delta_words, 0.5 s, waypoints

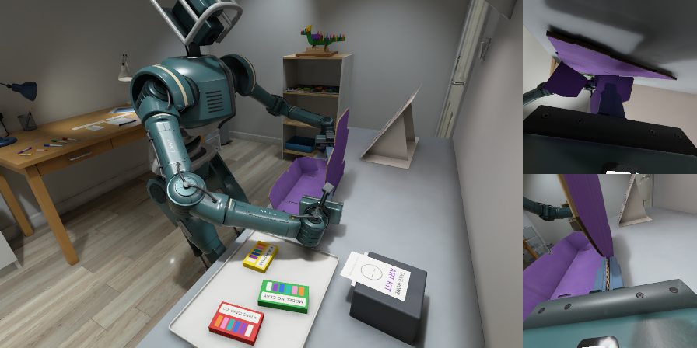R 187 442 702, 41 11 90, 91 1 -42, 3. L 260 458 994, -12 41 -91, 99 1 -13, 0. Base. Camera 1278, -2 46 89, 100 3 0

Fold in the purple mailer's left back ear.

R down 1 tipnear 1 close 3 L right 68 down 1 near 43 ccw 7 open 1 B500500500
